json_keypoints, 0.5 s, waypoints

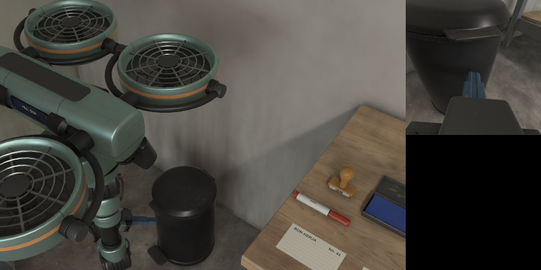R -1 244 281, 60 68 -42, 75 -66 0, 0. Camera 696 -488 1720, -39 60 -70, 84 55 1
{"arm": {"points": [-72.3, 161.9, 331.6, -8.1, 250.5, 281.4, 6.9, 237.4, 281.4]}}

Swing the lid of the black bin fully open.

{"arm": {"points": [-72.7, 161.6, 400.5, -8.1, 250.5, 351.4, 6.9, 237.3, 351.4]}}
